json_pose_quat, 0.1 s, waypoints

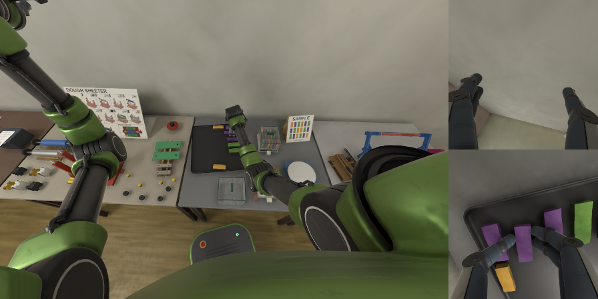R 702 -219 21, -2 0 -100, -96 29 2, 24, tips 0 -21 145, 12 21 146, -12 21 147. L 714 346 728, 94 17 28, 26 16 -95, 126, tips 0 75 145, 12 -74 147, -12 -74 147. Base. Head -14 57. Camera 103 -17 781, 53 -13 -84, -24 -97 0
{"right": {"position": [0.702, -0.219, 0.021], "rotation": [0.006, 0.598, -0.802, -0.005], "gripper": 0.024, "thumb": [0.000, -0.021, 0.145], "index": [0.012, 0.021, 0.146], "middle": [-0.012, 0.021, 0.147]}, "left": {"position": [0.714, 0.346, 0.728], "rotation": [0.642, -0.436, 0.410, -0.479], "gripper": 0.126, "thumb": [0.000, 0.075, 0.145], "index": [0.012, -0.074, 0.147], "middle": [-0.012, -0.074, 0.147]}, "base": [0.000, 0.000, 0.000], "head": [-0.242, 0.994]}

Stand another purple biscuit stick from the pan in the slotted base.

{"right": {"position": [0.708, -0.157, 0.020], "rotation": [0.008, 0.598, -0.802, -0.009], "gripper": 0.010, "thumb": [0.000, -0.017, 0.144], "index": [0.012, 0.017, 0.145], "middle": [-0.012, 0.017, 0.146]}, "left": {"rotation": [0.640, -0.438, 0.412, -0.477]}, "base": [0.000, 0.000, 0.001], "head": [-0.240, 0.994]}
